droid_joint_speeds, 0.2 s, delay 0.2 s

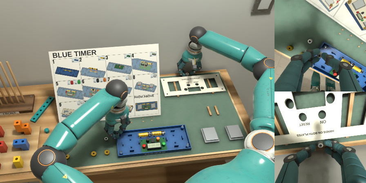R joints 105 83 -70 75 94 -86 -39, 606 -431 27, 10 -2 -99, 55 84 4, 22, tips 0 -20 146, 12 19 146, -12 19 147. L joints 125 48 -75 97 -79 95 -14, 495 41 66, 1 3 -100, -2 -100 -3, 3, tips 0 11 146, 12 -8 147, -12 -9 147. Torso joints 352. Base. Camera -39 354 985, 53 -40 -74, -60 -80 1

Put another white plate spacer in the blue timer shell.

[0.00, 0.00, 0.00, 0.00, 0.00, 0.00, 0.00, 0.83, 0.000, 0.000, 0.000, 0.000, 0.000, 0.000, 0.000, 0.000, 0.000, -0.06, -0.08, -0.02, 0.07, -0.06, -0.10, 0.16, 1.00, 0.000, 0.000, 0.000, 0.000, 0.000, 0.000, 0.000, 0.000, 0.000, 0.000, 0.000, 0.000, 0.00]
